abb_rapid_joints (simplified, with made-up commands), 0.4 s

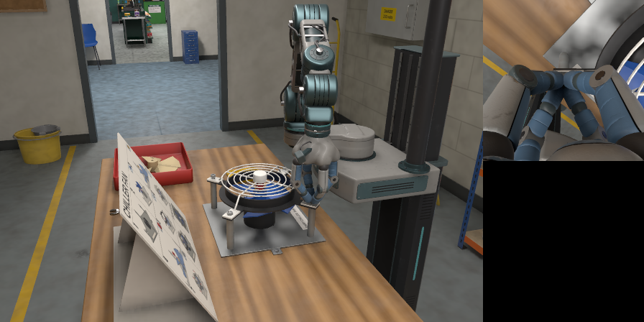R joints 15 -89 14 108 0 57 163, 324 301 120, 0 1 -100, 0 -100 -1, 5, tips 0 -12 157, 12 0 158, 0 12 158, -12 0 157. Torso joints 597. Base. Camera 723 1159 597, -23 -90 -38, -97 25 -1
MoveAbsJ [15.3,-88.5,13.8,108.5,-0.1,57.4,163.5], v10, fine, tool0;
g_MoveTo 5.3;
Set_thumb [0.0,-12.2,157.2];
Set_index [12.3,0.0,157.6];
Set_middle [0.0,12.1,157.7];
Set_ring [-11.9,0.0,157.3];
Set_torso [596.6];
Set_base [0.0,0.0,0.0];

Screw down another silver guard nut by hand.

MoveAbsJ [14.4,-87.5,12.7,108.5,-0.5,58.7,115.0], v20, fine, tool0;
g_MoveTo 4.1;
Set_thumb [0.0,-12.1,158.2];
Set_index [11.4,0.0,156.4];
Set_middle [0.0,11.9,158.2];
Set_ring [-11.6,0.0,158.1];
